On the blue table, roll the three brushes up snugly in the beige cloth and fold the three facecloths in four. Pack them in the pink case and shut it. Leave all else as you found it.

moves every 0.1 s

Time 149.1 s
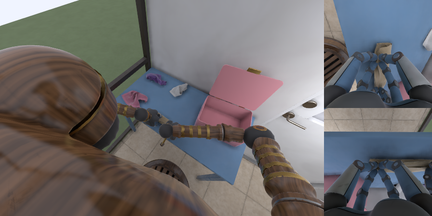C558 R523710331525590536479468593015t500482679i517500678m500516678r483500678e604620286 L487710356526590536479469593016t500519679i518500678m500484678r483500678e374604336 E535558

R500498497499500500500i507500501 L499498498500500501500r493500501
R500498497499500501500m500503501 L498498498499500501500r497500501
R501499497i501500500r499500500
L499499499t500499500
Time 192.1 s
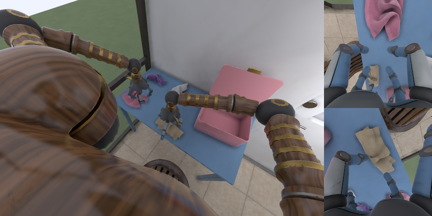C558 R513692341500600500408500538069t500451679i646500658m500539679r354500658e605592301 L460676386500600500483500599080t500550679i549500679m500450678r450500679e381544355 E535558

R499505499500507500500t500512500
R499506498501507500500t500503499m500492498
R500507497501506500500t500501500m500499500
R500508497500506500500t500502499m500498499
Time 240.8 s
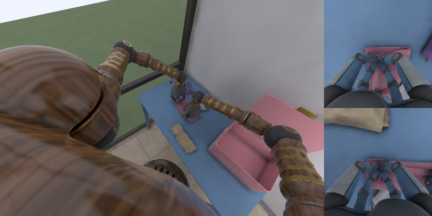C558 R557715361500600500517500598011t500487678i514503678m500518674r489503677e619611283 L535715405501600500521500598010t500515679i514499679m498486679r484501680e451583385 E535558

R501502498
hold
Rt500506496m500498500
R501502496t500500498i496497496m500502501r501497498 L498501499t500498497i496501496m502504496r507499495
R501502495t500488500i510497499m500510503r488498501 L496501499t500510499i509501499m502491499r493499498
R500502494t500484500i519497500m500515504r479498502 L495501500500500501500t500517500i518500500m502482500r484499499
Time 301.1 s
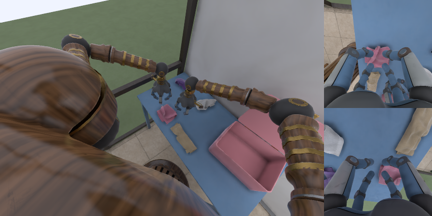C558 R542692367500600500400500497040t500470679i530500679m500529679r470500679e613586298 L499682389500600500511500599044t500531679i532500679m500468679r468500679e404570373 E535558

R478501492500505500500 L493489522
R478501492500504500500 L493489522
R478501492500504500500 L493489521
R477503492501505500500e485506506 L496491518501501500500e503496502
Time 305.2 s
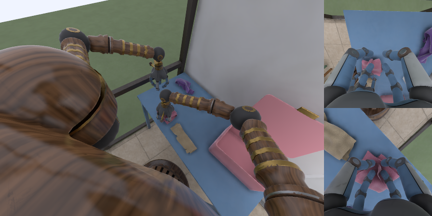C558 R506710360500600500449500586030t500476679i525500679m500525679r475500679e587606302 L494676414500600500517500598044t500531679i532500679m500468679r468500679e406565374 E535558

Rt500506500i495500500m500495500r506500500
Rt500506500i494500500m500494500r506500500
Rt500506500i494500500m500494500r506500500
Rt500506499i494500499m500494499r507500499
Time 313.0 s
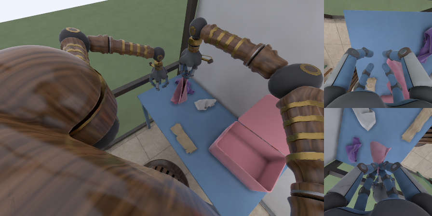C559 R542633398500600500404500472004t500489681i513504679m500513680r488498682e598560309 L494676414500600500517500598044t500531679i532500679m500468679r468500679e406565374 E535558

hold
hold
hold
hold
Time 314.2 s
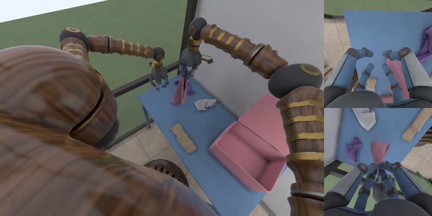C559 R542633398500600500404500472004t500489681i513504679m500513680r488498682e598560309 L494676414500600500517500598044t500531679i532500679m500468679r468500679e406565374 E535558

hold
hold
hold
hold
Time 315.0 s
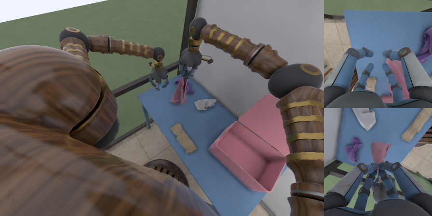C559 R542633398500600500404500472004t500489681i513504679m500513680r488498682e598560309 L494676414500600500517500598044t500531679i532500679m500468679r468500679e406565374 E535558

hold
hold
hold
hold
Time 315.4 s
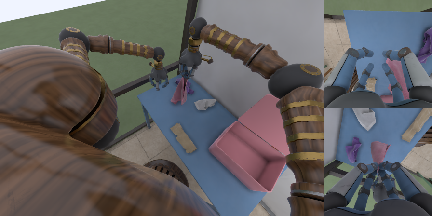C559 R542633398500600500404500472004t500489681i513504679m500513680r488498682e598560309 L494676414500600500517500598044t500531679i532500679m500468679r468500679e406565374 E535558

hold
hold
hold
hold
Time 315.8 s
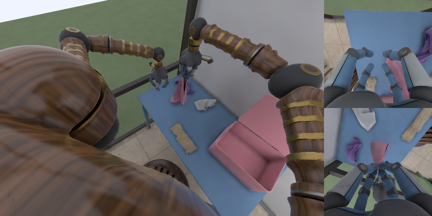C559 R542633398500600500404500472004t500489681i513504679m500513680r488498682e598560309 L494676414500600500517500598044t500531679i532500679m500468679r468500679e406565374 E535558

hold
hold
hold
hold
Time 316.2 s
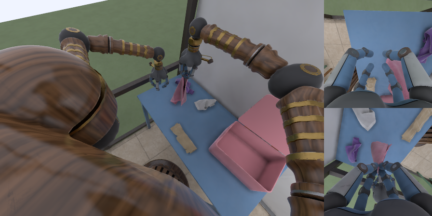C559 R542633398500600500404500472004t500489681i513504679m500513680r488498682e598560309 L494676414500600500517500598044t500531679i532500679m500468679r468500679e406565374 E535558

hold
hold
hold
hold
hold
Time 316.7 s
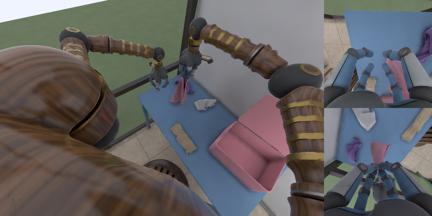C559 R542633398500600500404500472004t500489681i513504679m500513680r488498682e598560309 L494676414500600500517500598044t500531679i532500679m500468679r468500679e406565374 E535558

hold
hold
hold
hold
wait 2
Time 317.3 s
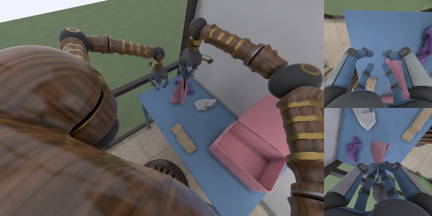C559 R542633398500600500404500472004t500489681i513504679m500513680r488498682e598560309 L494676414500600500517500598044t500531679i532500679m500468679r468500679e406565374 E535558

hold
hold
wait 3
R501498495500506500500
R503498493500513500500
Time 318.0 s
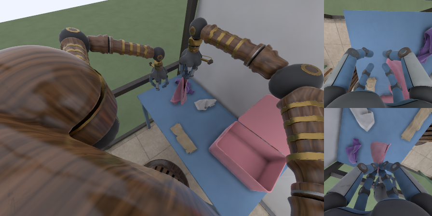C559 R542633397500600500402500478004t500489681i513504679m500513680r488498682e599560309 L494676414500600500517500598044t500531679i532500679m500468679r468500679e406565374 E535558

R504498492500516500500
R503498492500517501500e503500499
R503498492500517501500e503499499
R503497492500516500500e503503498
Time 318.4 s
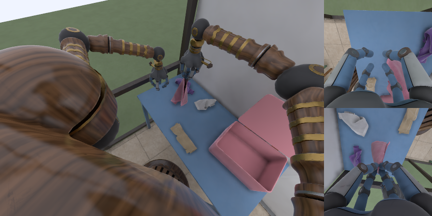C559 R544633395500600500400500504004t500489681i513503679m501513680r488498682e602559307 L494676414500600500518500598044t500531679i532500679m500468679r468500679e405565374 E535558

R503498492500516500500e502504500
R502499492500516500500
R503498492500516500500
R504497492500516500500
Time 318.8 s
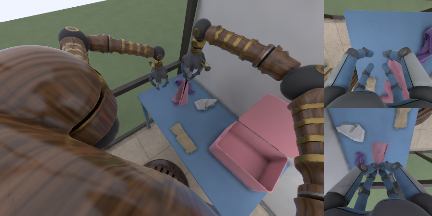C559 R544632392500600500403500525004t500489681i513503679m501513680r488498682e605558306 L494675414500600500517500598044t500531679i532500679m500468679r468500679e405564374 E535558

R505502487500514500500
R506506482500513500500
R508508479500513500500
R508508479499512500500
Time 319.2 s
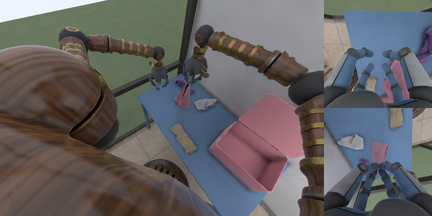C559 R548636385500600500412500547004t500490681i513503679m501513680r488499682e612560302 L494675414500600500517500598044t500531679i532500679m500468679r468500679e405564374 E535558

R508508479499512501500e514507491
R507508479500512501500e514507491
R507510479500510500500e513509491
R507513479499506500500e511511492
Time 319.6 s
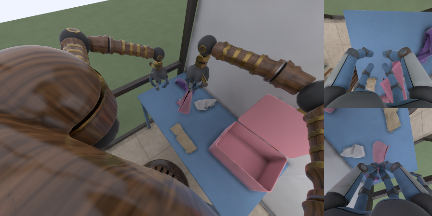C558 R550642376500600500421500561004t500490681i513503679m502513680r488499682e619564298 L494676414500600500518500598044t500531679i532500679m500468679r468500679e405565374 E535558

R506512482500503500500
R506513483500502500500
R506515482
R506515482499501500500
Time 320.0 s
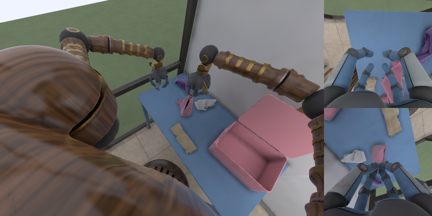C559 R553648370500600500422500563004t500490680i513503679m502513680r488499682e624568293 L494676414500600500517500598044t500531679i532500679m500468679r468500679e405565374 E535558

R506515482
R506514482500501500500e508510492
R505514482e508509492
R506515483500501500500e508509492
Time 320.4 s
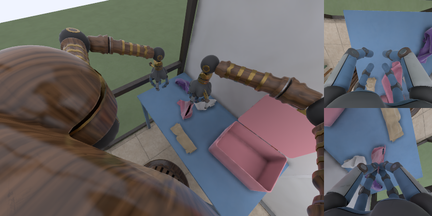C558 R555656362500600500423500564004t500490680i513503679m502513680r488499682e629571289 L494676414500600500517500598044t500531679i532500679m500468679r468500679e405565374 E535558

R505516483
R505516484
R504517485
R504517486
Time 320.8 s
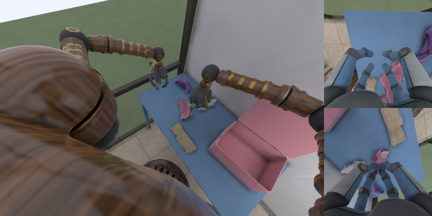C558 R557664356500600500424500565004t500490681i513503679m502513680r488499682e632575285 L494676414500600500517500598044t500531679i532500679m500468679r468500679e405565374 E535558

R504517485
R504517486
R504518486e504511493
R504518485e504510493
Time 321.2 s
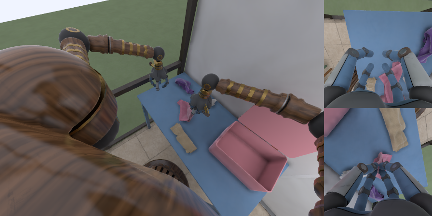C558 R559672351500600500424500564004t500490681i513503679m502513680r488499682e635580282 L494676414500600500517500598044t500531679i532500679m500468679r468500679e405565374 E535558

R504517485e504512492
R504518486e503514492
R504518486e503513492
R505518486e502513493
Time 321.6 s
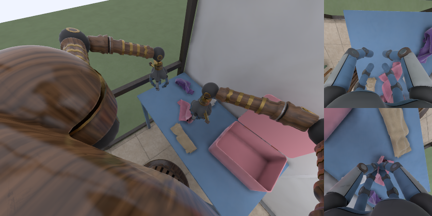C558 R561682344500600500424500564004t500490681i513503679m502513680r488499682e637585278 L494676414500600500517500598044t500531679i532500679m500468679r468500679e405565374 E535558

R505518488e502512493
R504519488e502513493
R504519488e501514493
R505519488e501513493
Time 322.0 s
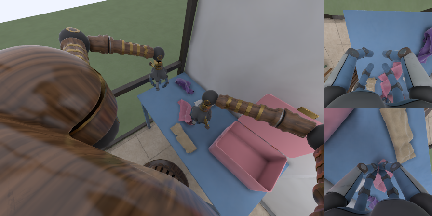C558 R563691339500600500424500564004t500490681i513503679m502513680r488499682e639590274 L494676414500600500517500598044t500531679i532500679m500468679r468500679e405565374 E535558

R505519488e501512493
R504519488e501512493
R504519488
R504517489
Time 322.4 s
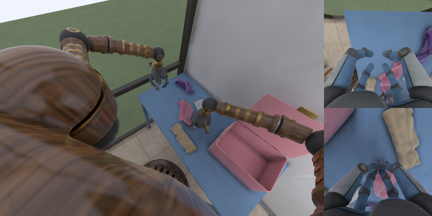C558 R564699335500600500424500565004t500490681i513503679m502513680r488499682e640594271 L494676414500600500517500598044t500531679i532500679m500468679r468500679e405565375 E535558

R502510493
R501502497
hold
hold
R501496499502500501500 L509502489500495500500
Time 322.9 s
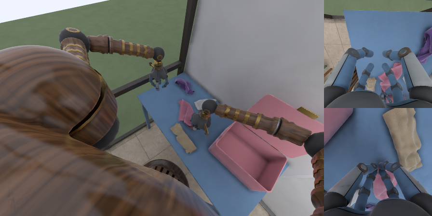C558 R565702334500600500424500564004t500490681i513503679m502513680r488499682e640596270 L494676414500600500517500598044t500531679i532500679m500468679r468500679e405565375 E535558

R502494499503500502500 L518506479500490500500
R503493499504500502500 L522508474501489500500
R502493499504500502500 L522507474501489500500e515512506
R502494499503500502500 L521507475500488500500e518511507
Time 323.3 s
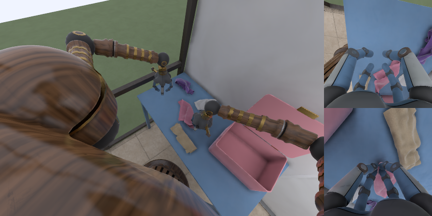C558 R565700334497600504424495564004t500490680i513503679m502513680r488499682e643596266 L501679406500600500504500600044t500531679i532500679m500468679r468500679e409569376 E535558

R502494500503500503500 L521508476500488500500
R502494500503500503500 L521509476500489500500
R502493500503500502500 L521508475500489500500
R502493499504500502500 L521507475500488500500
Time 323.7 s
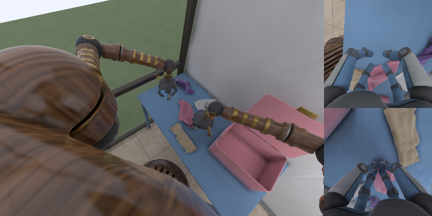C558 R566698335493599509424489564004t500490680i513503679m502513680r488499682e645596262 L512684395500600500483500599044t500531679i532500679m500468679r468500679e416575378 E535558

R502494499504501502500 L521507475500488500500
R502494499503501503500 L522508476500489500500e519517504
R501493500503500503500 L521510476500489500500e520516504
R502492500504500502500 L520512477500490500500
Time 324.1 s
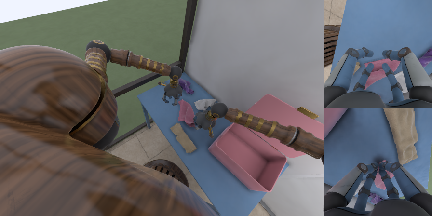C558 R567696335490599514425484564004t500490680i513503679m502513680r488499682e648596257 L520688386500600500468500595044t500531679i532500679m500468679r468500679e423581380 E535558

R503492500504500502500 L520513478500491499500
R503492500504500503500 L520513478500491499500
R503492500503500503500 L520514477500490500500
R502492500503500503500e505499491 L519514477500490500500
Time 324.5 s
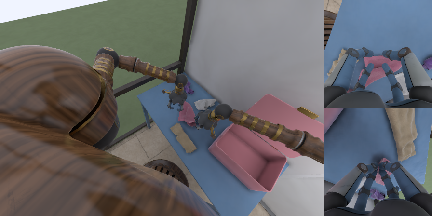C558 R568693336487597519425477563004t500490680i513503679m502513680r488499682e650596252 L528695376500600500454500589044t500531679i532500679m500468679r468500679e431590380 E535558

R503492500504500503500 L519514478500491500500
R503492499504500502500 L520514479500491500500
R502492499504500502500 L519513479500491500500
L511507487501494500500
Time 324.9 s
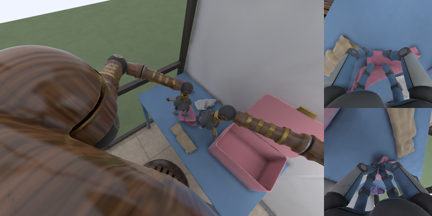C558 R568690337483596524426471561004t500490680i513503679m502513680r488499682e652596248 L537702367500600499441500581044t500531679i532500679m500468679r468500679e439599379 E535558

R500497499 L503501495
hold
hold
hold
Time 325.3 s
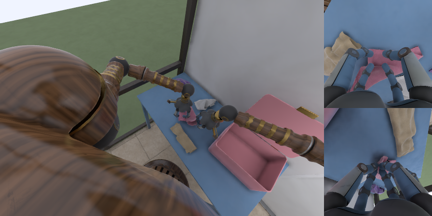C558 R569689337482595526427470561004t500490680i513503679m502513680r488499682e653596247 L539703365500600500439500579044t500531679i532500679m500468679r468500679e440600379 E535558

hold
L502506496500501500500e506505499
L505514493500502500500e510508498
L506517492500502500500e512511497
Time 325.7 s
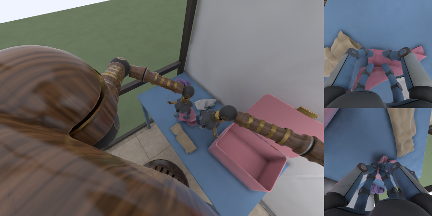C558 R569689337483595526427470561004t500490680i513503679m502513680r488499682e652596247 L540707364500600500440500580044t500531679i532500679m500468679r468500679e442602378 E535558

L505516493500502500500
L504513494
L502510496
L500507497
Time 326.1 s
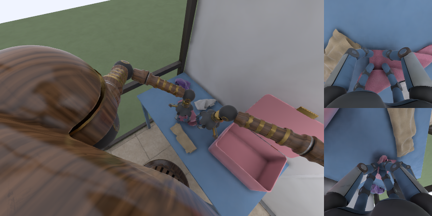C558 R569689337482595526427470561004t500490680i513503679m502513680r488499682e652596247 L541713362500600500441500581044t500531679i532500679m500468679r468500679e445605377 E535558

L500505499
L500504500
L499505499
Lr499501500
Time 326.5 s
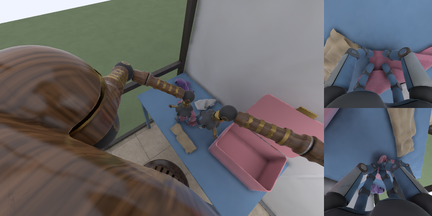C558 R569689337482595526427470561004t500490680i513503679m502513680r488499682e652596248 L542715362500600500441500581042t500531679i532500679m500469678r469500679e445607377 E535558

hold
hold
L499503500i500500499m500498502r498501501
Lt500495500i494500500m500502502r503500501
L500503501i495500500m500503501
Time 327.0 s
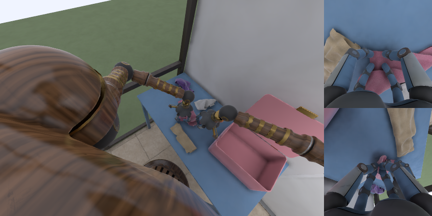C558 R569690337482595526427470561004t500490680i513503679m502513680r488499682e652596248 L542715362501600500441501581038t500529679i529500679m500471678r470500679e445607377 E535558

L501503501t500494500i495500500m500504501r504500501
L501504501t500495500i494500500m499498501r505500501
L500503501t500495500i494500500
L500503501t500494500i494500500r505500500
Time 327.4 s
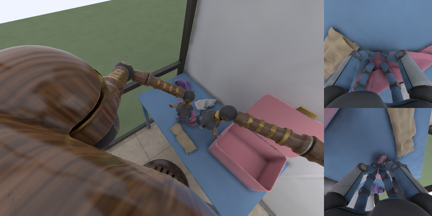C558 R569689337482595526427470561004t500490680i513503679m502513680r488499682e652596248 L543715363501600500441501581030t500522679i522500679m502472678r476499679e446607377 E535558

L501504501t500495500i494500500m498497501r505500500
L501503501t500494500i494500500r505501500
L501503501t500494499i494500499r505500500
L501503501t500494499i493500499r505500500
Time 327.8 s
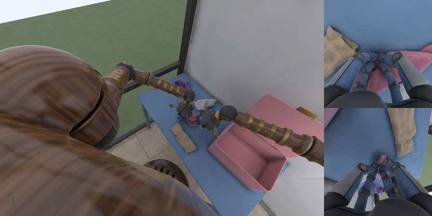C558 R569689337482595526427470561004t500490680i513503679m502513680r488499682e653596248 L544715363500600500441500581023t500515679i516499679m503472677r482500679e447607377 E535558

L502503501t500495500i494500499r505500500
L502503501t500495500i493501499r500501500
Lt500498499i496501498m497499501r501501499
Lt500495497i491501495m497504499r507501497
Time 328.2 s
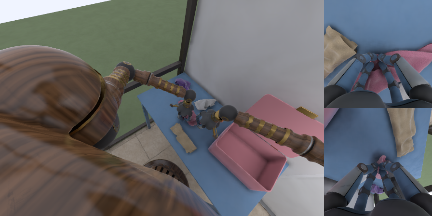C558 R569689337483595526427470561004t500490680i513503679m502513680r488499682e653596248 L544715364500600500441500581022t500513680i515498680m503472678r483499679e448607377 E535558

Lt500491495i486502493m497509497r512501495
L501503500t500490495i485502492m497510496r513501494
Li485502492
hold
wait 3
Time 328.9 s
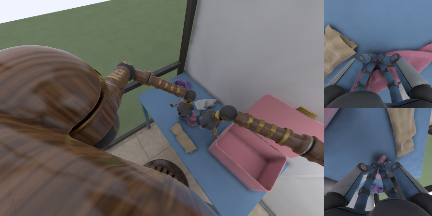C558 R569689337482595526427470561004t500490680i513503679m502513680r488499682e653596248 L544715364500600500441500581016t500512679i514498680m503477676r485499679e448607377 E535558

L498496501500502500500
L496490503500503500500
L495486505501503500500
L494483504501503500500
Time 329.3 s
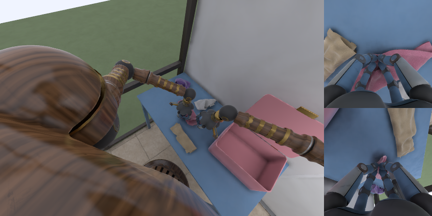C558 R569689337482595526427470561004t500490680i513503679m502513680r488499682e652596247 L543712365500600500444500583012t500512679i513497680m501480675r485498679e446604378 E535558

L494483503500504500500
L495483503500504500500e497489504
L495483503500503500500e498487505
L496485503500503500500e498492503
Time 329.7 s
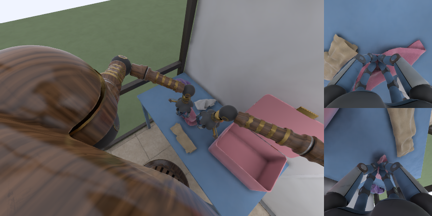C558 R569689337482595526427470561004t500490680i513503679m502513680r488499682e652596247 L541705367500600500449500586012t500511679i513497680m500480675r485498679e443598380 E535558

L497491502e499497501
hold
hold
L500498499
hold
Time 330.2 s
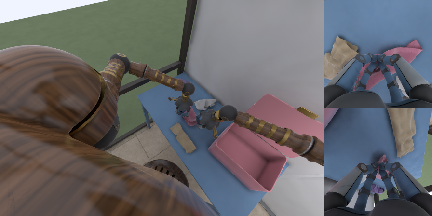C558 R569689337482595526427470561004t500490680i513503679m502513680r488499682e652596247 L540703367500600500450500587012t500511679i513497680m500480675r485498679e442597380 E535558

hold
hold
R496490501499497499500 L496488503500504500500
R492480503498494497500 L492478508500508500500
R491477504498493496500 L491474510500509500500
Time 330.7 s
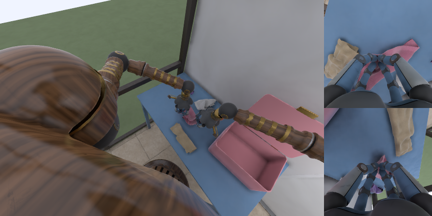C558 R567685338483596524423472558004t500490680i513503679m502513680r488499682e652593251 L538699370500600500455500590012t500511679i513497680m500480675r485498679e440593381 E535558

R491478503498494497500 L491474509500509500500
R491477503498494497500e495482520 L491474510500509500500
R491477502498493497500e494481521 L492474509500509500500
R492477503498493497500e494482519 L492474508499509500500
